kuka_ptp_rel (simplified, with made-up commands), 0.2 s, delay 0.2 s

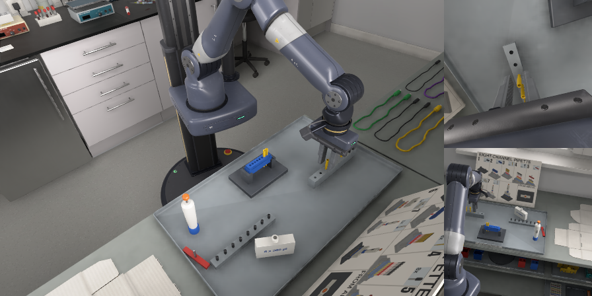R joints -18 47 71 0 62 -87, 565 161 66, 0 0 -100, -97 -26 0, 20. Torso joints 429. Base. Camera 990 -292 669, -69 25 -68, 41 91 -8

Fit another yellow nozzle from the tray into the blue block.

GRIP(6.6)
